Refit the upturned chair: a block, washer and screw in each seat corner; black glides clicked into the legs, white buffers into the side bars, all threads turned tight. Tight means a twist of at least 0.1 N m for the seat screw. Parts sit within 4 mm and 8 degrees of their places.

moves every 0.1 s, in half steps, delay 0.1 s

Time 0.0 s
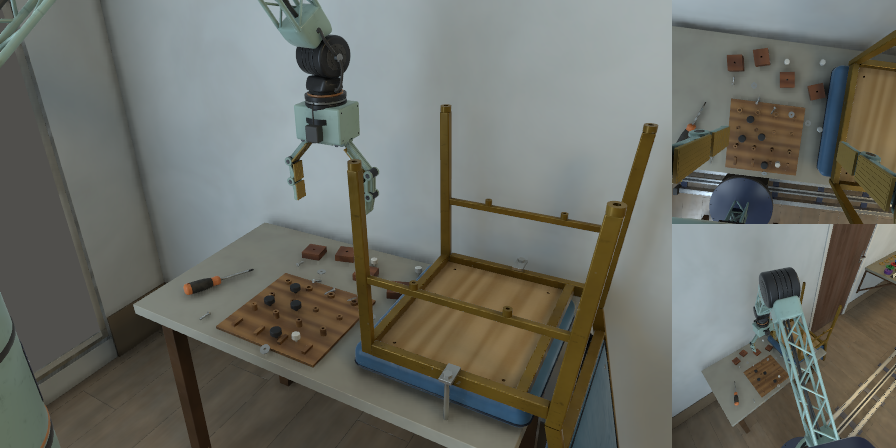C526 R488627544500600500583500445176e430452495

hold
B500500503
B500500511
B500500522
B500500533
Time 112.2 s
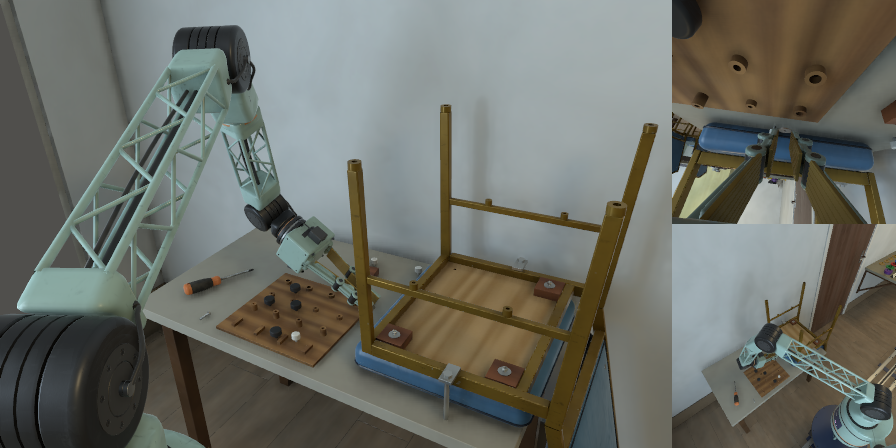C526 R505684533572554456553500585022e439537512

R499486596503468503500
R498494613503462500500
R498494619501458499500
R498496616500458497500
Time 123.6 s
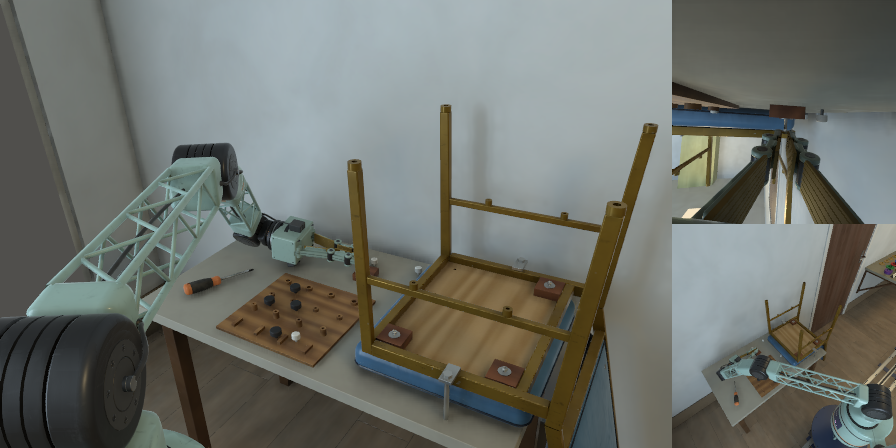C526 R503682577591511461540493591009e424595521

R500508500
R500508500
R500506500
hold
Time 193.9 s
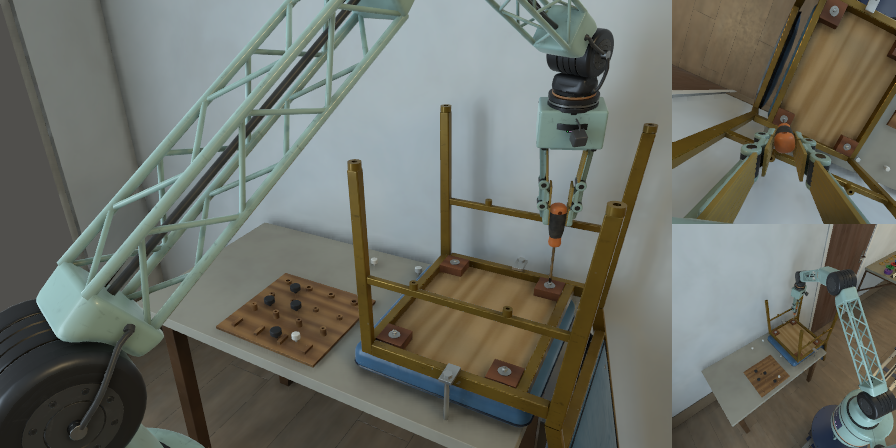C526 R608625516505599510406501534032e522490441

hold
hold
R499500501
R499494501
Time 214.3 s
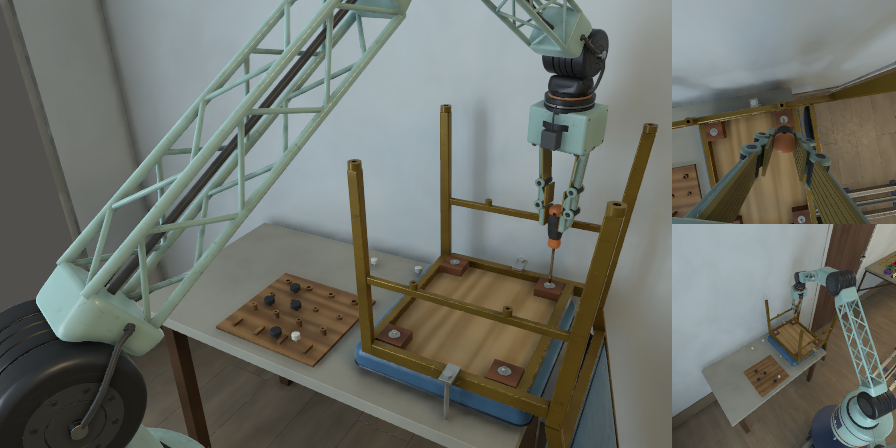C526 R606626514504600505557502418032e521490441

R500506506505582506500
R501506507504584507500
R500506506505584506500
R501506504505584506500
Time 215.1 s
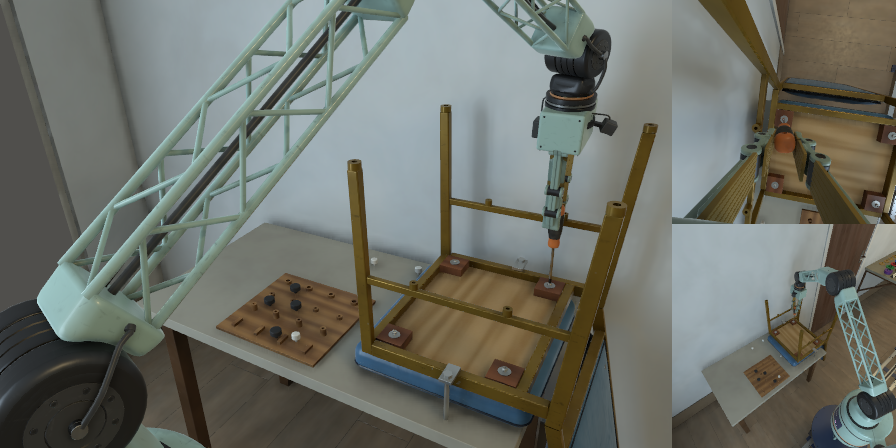C526 R606626516502600508439508421032e522491441

R506506503505582506500
R504506502505582506500
R504506502505582506500
R504506502504580504500
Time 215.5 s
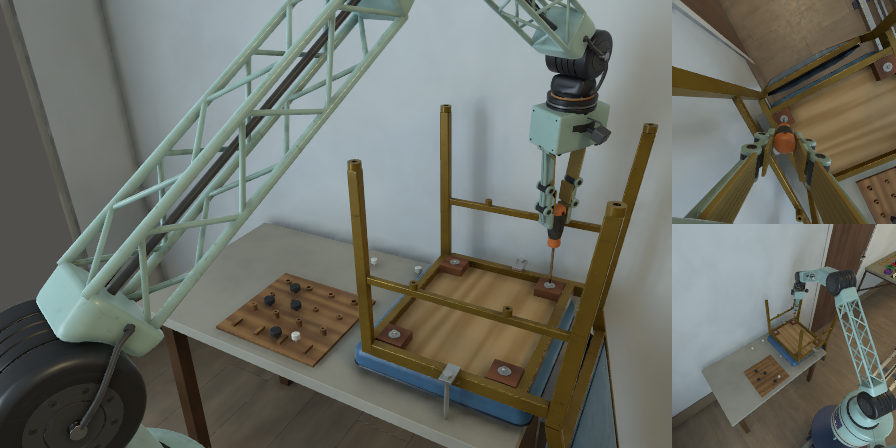C526 R607626516503600509404506471032e522490441

R504506502504580504500
R506506500505580506500
R504506499504556504500
R501506499501524501500
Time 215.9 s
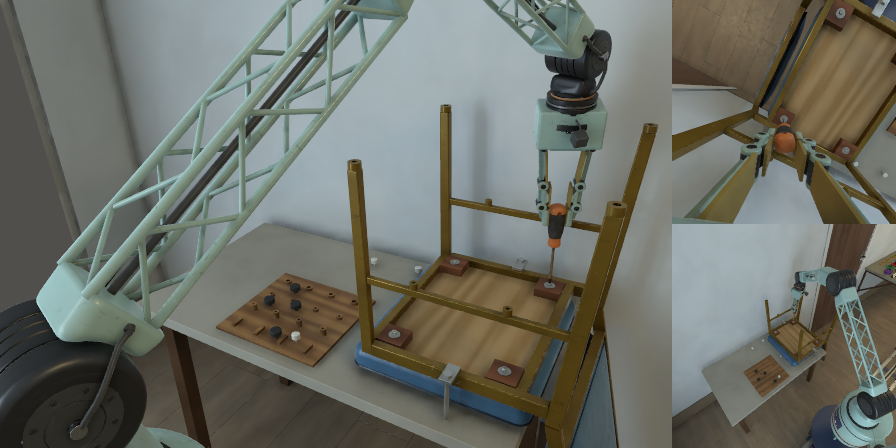C526 R608626516505599510405502531032e522490441

hold
hold
R501500501
R501494501500498500500
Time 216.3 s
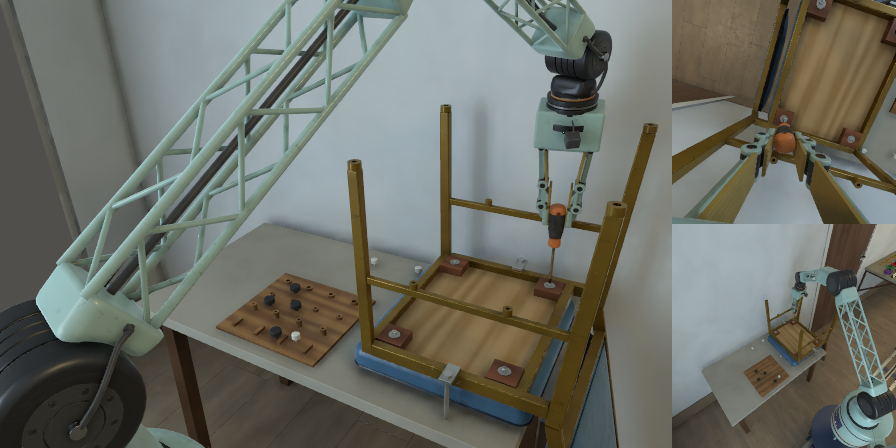C526 R608626516505599510408501540032e522490441

R499490501500488500500
R497490500500474497500
R496496501499458496500
R496498501496444496500
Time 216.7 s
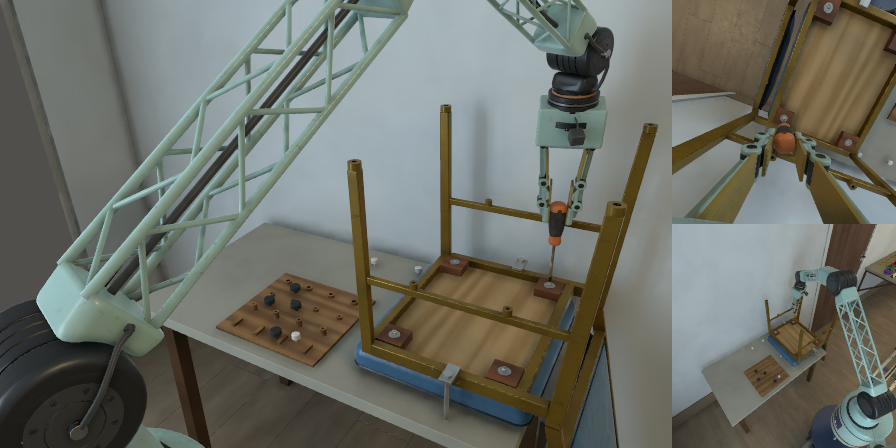C526 R608625516505599510405501530032e522489440

R496500501496434496500
R494500500496426496500
R494500497496422496500
R494500497495422494500
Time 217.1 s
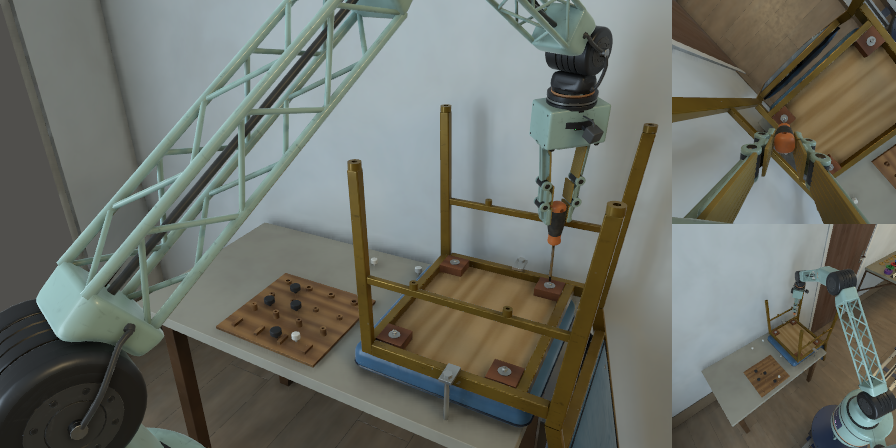C526 R607625517504599510402505481032e521490441

R497500497496422493500
R497500497497420494500
R496500496496420496500
R496500496495422494500
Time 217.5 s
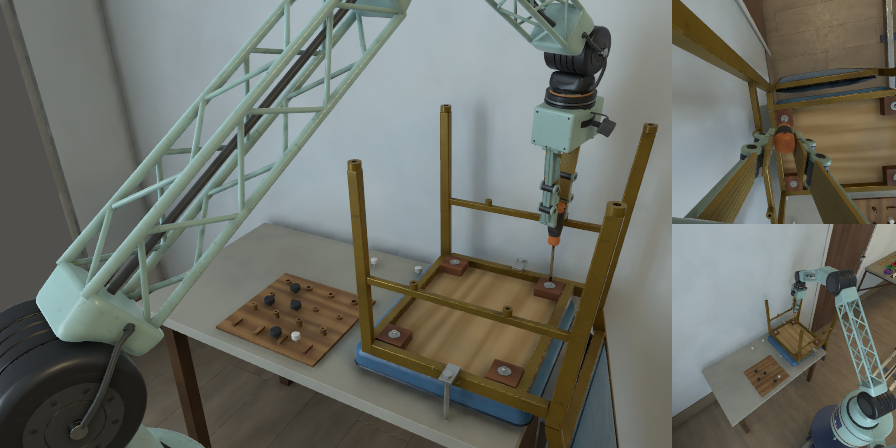C526 R606625516503600509431508428032e521489441

R497500494495422494500
R499500493495420494500
R500502494496420496500
R500500494497422494500
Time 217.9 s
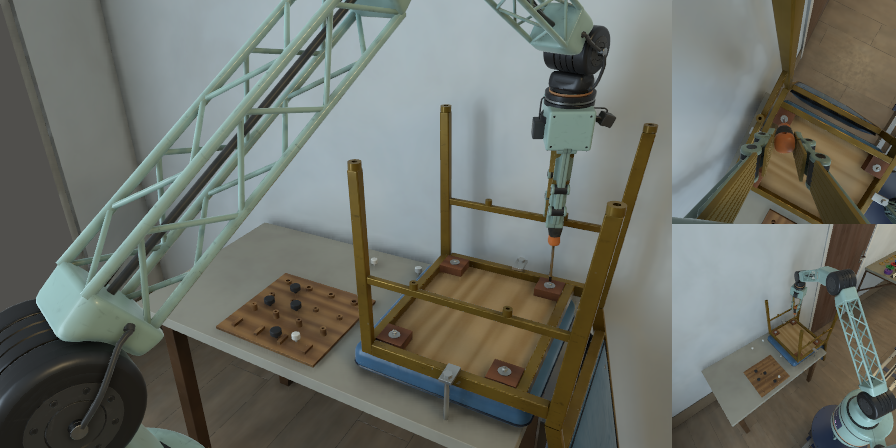C526 R605625515503600507485507401032e521490441

R500500494496422493500
R502498496496420493500
R503500497495420494500
R504500496495422494500
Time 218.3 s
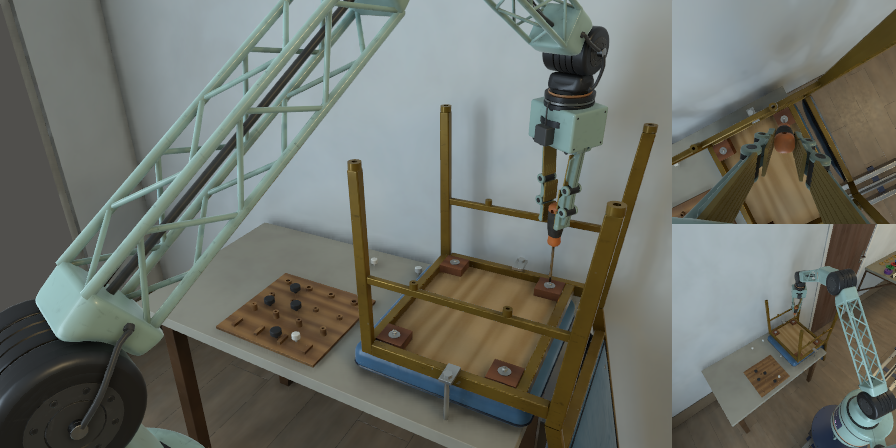C526 R605625514504600506544504410032e521489441

R504500496496422493500
R504498496496420493500
R506498497496420493500
R506500497496422496500
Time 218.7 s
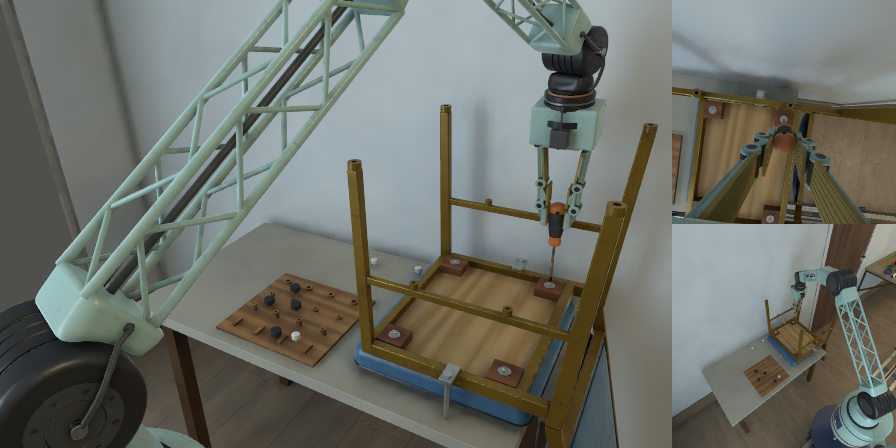C526 R606625513505600505588498452032e520489441

R504500499496422496500
R506500500496422493500
R506498503496420493500
R504498502496420493500
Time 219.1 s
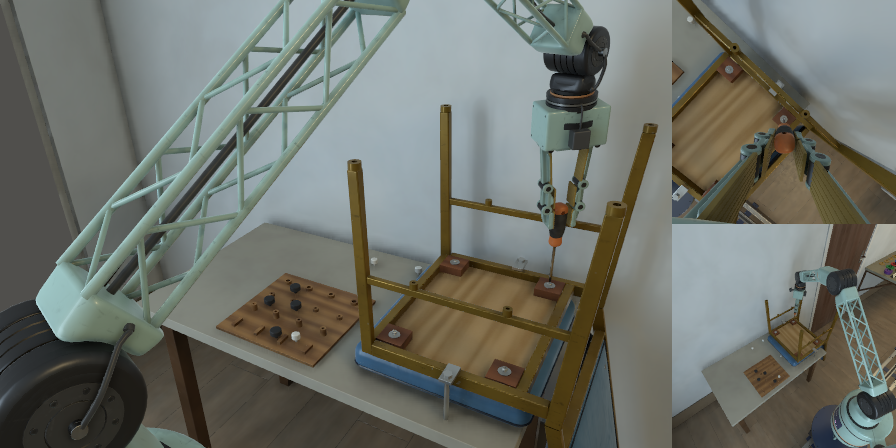C526 R608625513506600505599493511032e521489440

R504500502496422493500
R506498503497422494500
R504498504496420496500
R504502504496420496500
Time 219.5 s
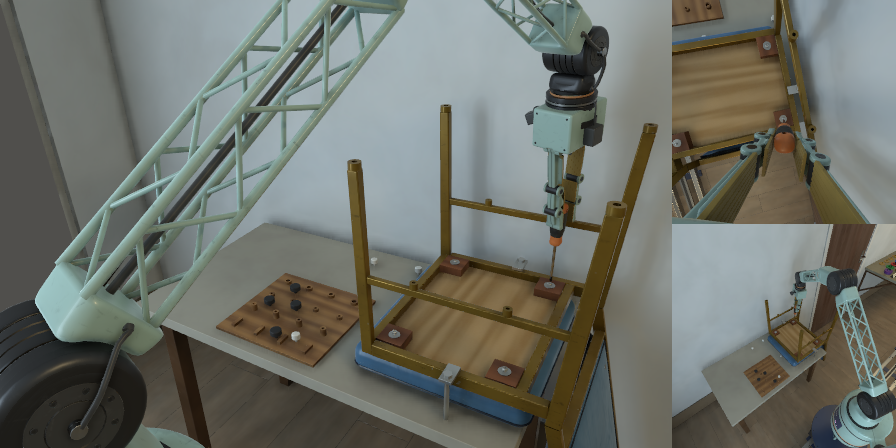C526 R609625513508599507575490566032e521488440

R503502506496422493500
R501506504497442494500
R499510501
R500512497501512501500
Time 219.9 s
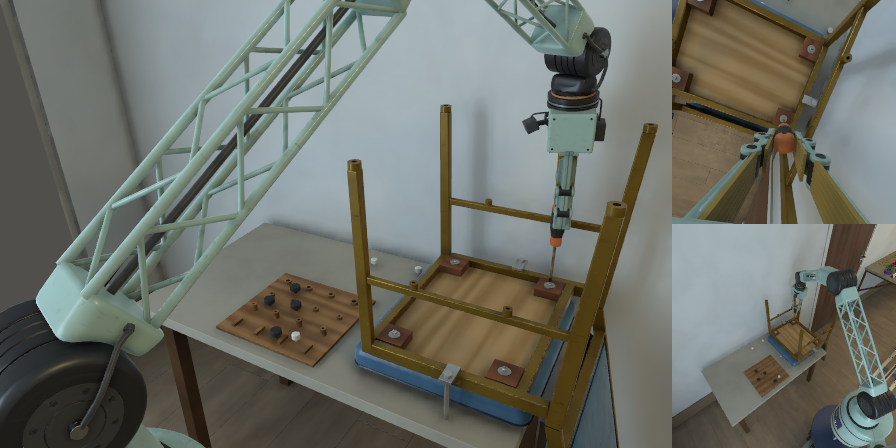C526 R609625514507599508529491595032e521489440

R500506497503540503500
R499506496504560504500
R497506497504574504500
R497506497504578504500
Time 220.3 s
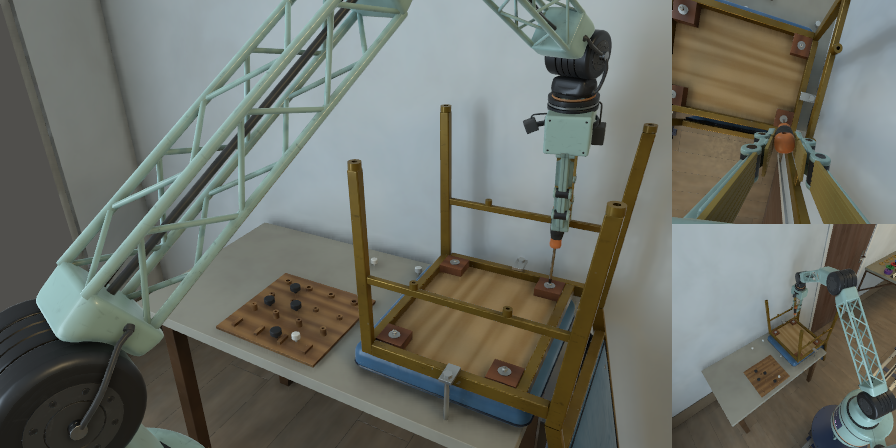C526 R609626514507599507551490585032e521489440

R496506498505580506500
R496506498505580506500
R496506498505578506500
R497506500505580506500
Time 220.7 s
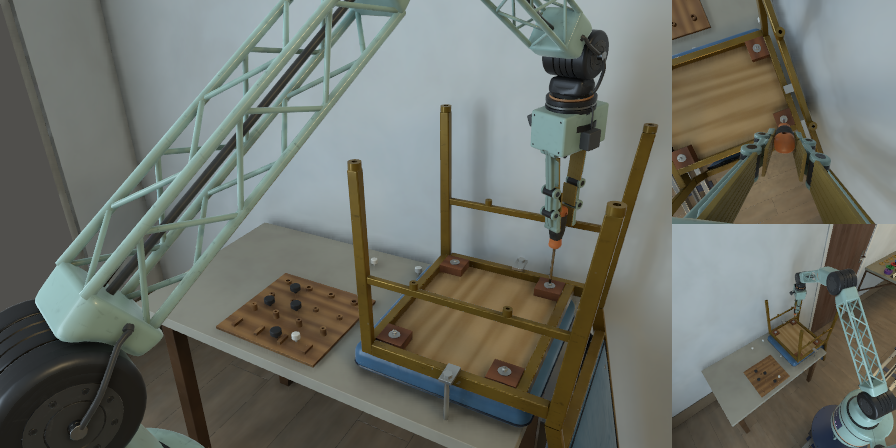C526 R608626513507600506591491541032e521489441

R494506500505582506500
R496506501505582506500
R494506503505582506500
R496506501505584506500
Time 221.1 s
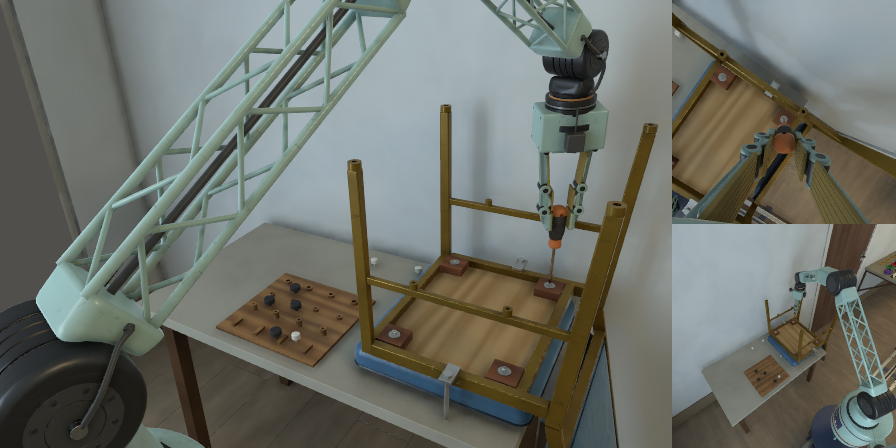C526 R607626513505600505598496482032e521489441

R497506503505584506500
R497506503505584506500
R497506506505584506500
R498506504505582506500
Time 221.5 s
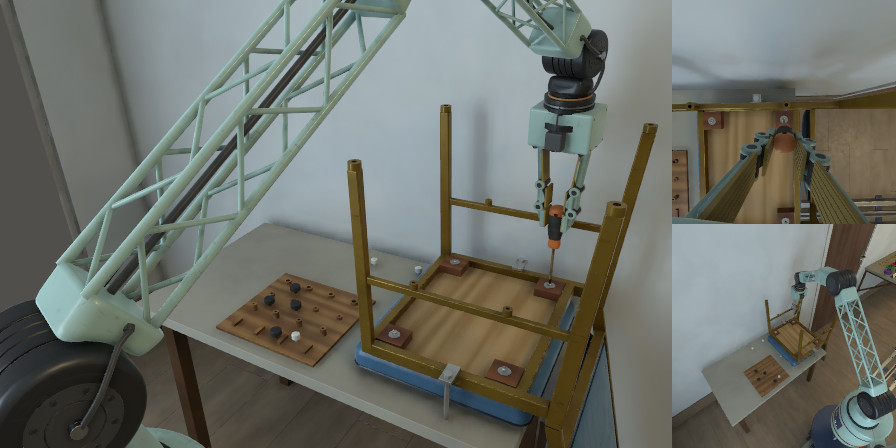C526 R606626513504600505569501428032e521490441

R498506504505582506500
R500506506505584506500
R500506506504584507500
R501506507504584507500
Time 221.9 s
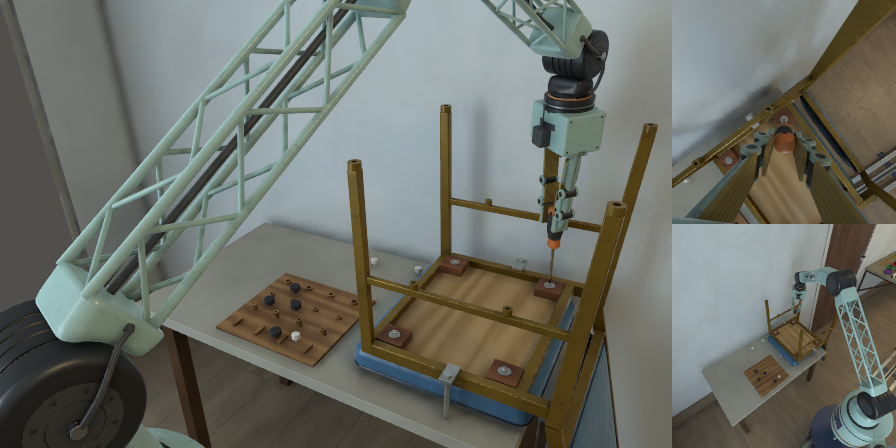C526 R605626514503600506514506401032e521490441

R501506504505584506500
R501506504505584506500
R503506503505582506500
R504506504505582506500
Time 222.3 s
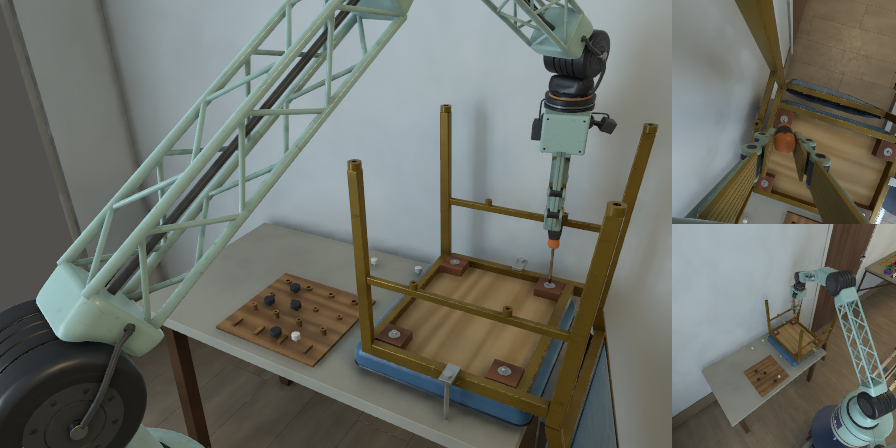C526 R606626516503600508452508412032e522490441

R504506504505584506500
R506506503505584506500
R504506502505582506500
R506506500505582506500
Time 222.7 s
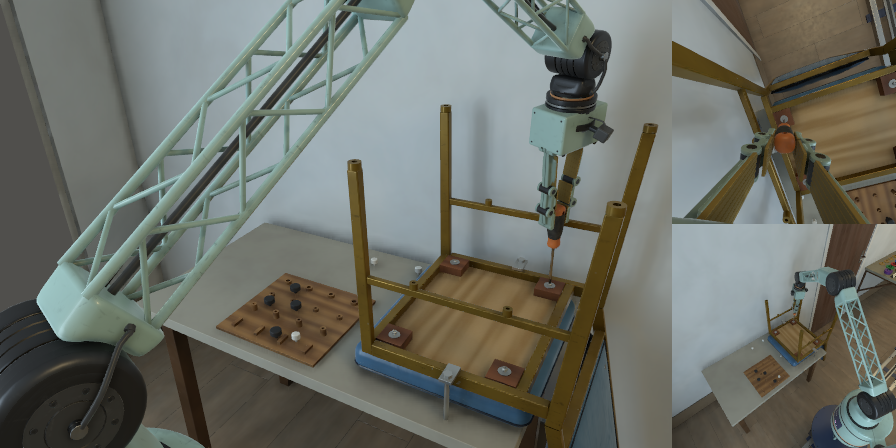C526 R606626516503600509410507457032e522491441

R504506502504580504500
R504506502504580504500
R504506499504578504500
R504506499504556504500
